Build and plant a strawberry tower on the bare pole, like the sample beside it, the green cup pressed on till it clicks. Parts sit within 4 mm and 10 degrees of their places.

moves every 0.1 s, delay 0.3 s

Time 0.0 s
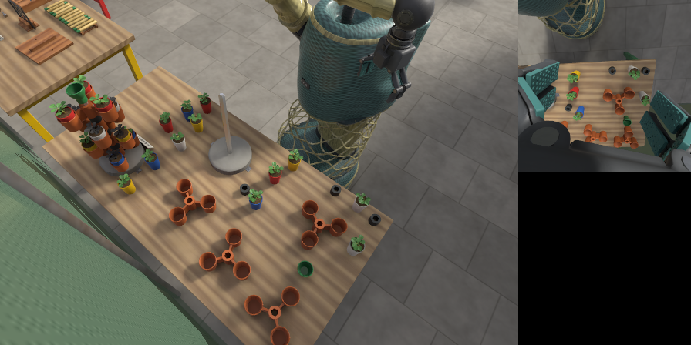C559 R588660415500600500552500414112e496611493

hold
R500498500
R500493500e500493500
R500486500e500485500
R501479500e500480500
R501475500e501479500
R500476500e501479501
R500479500e500480501
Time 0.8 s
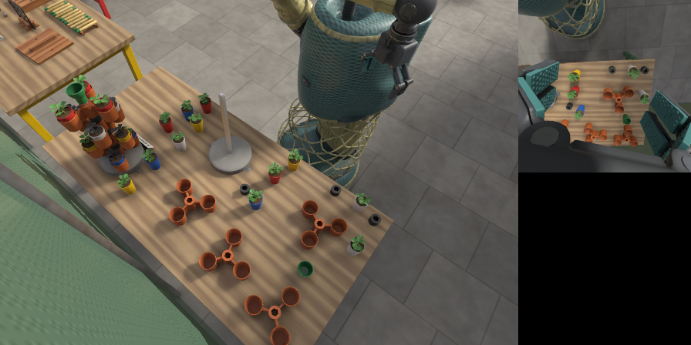C559 R588655414500600500552500414112e497608493

R500481500e500481500
R500482500e499481500
R500481500e500480500
R500480500e500480500
R500480500e500480500
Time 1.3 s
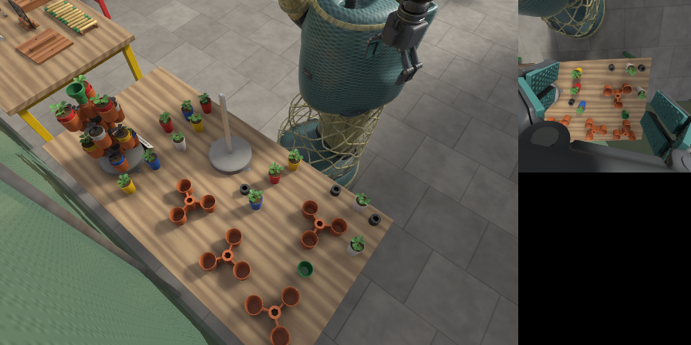C559 R588643415500600500552500414112e497597493

R500480500e500480500
R500480500e500480500
R500483500e499481499
R500488500e498483499
Re499490499
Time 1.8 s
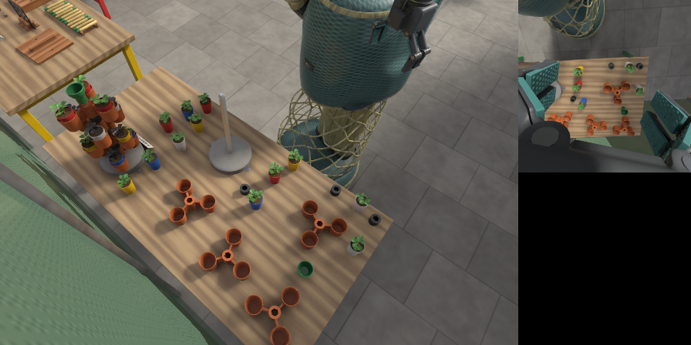C559 R588631414500600500552500414112e497586493

hold
hold
hold
hold
hold
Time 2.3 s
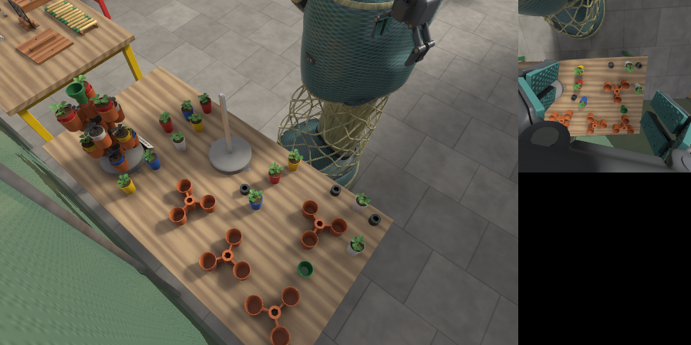C559 R588628414500600501552501414112e496579493

B500500496
B500500488
R500499501 B500500479
B500500471
B500500462
B500500454
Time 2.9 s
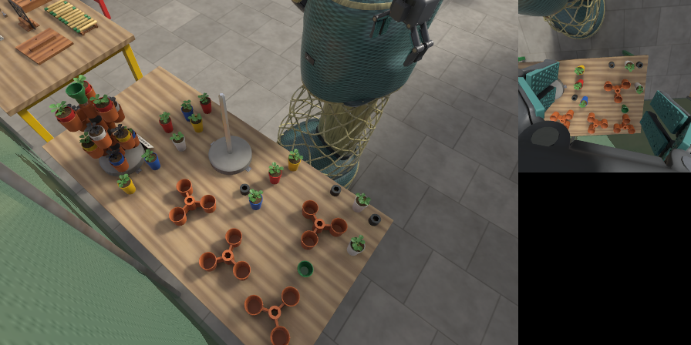C559 R586628414500600501550501414112e496579494

B500500447
R499500500 B500500441
B500500435
B500500430
R500499501 B500500427
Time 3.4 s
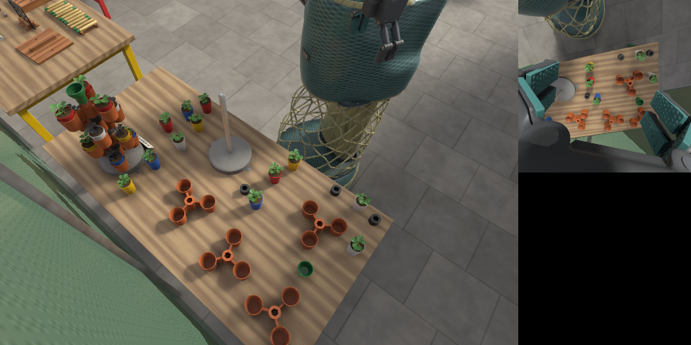C559 R569627417500600501536501407112e492579510

B500500423
B500500421
B500500420
B500500420
B500500421
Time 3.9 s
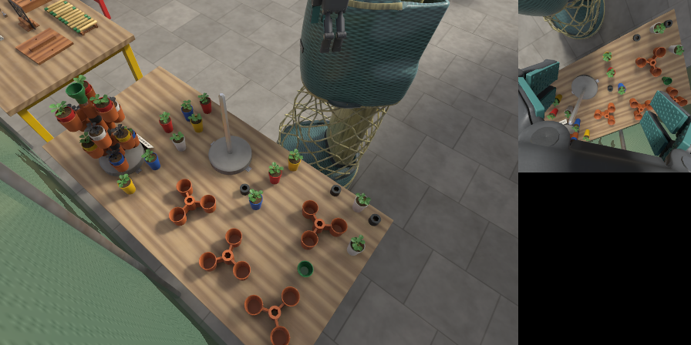C559 R540627428500600501510501400112e492579538

B500500423
B500500426
B500500430
B500500435
B500500441
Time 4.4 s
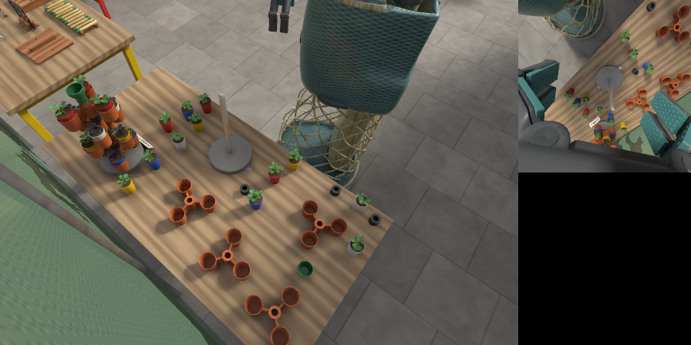C559 R514627448500600500479500402112e501579568

B500500447
B500500454
R501500499 B500500462
B500500470
R500500499 B500500478
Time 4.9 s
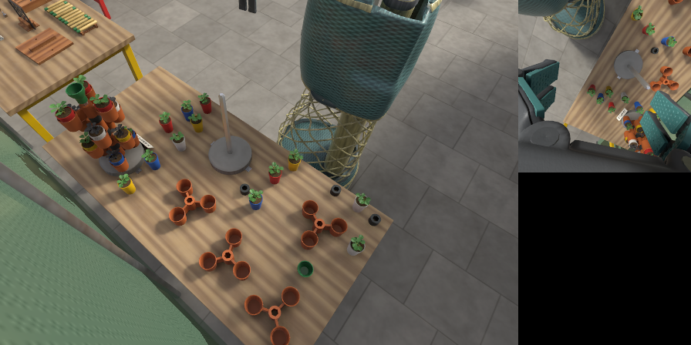C559 R498627470500600500456500410112e514579589

B500500487
R500500499 B498500496
B491500500
B479500501
B466500500
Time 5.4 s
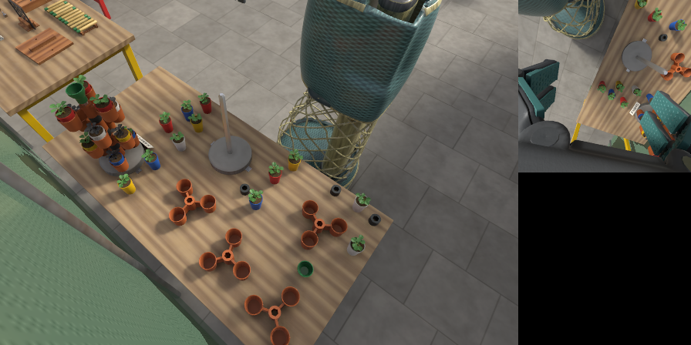C559 R492627480500600500447500415112e521579597

B456500500
B448500500
B442500500
B439500500
B439500500
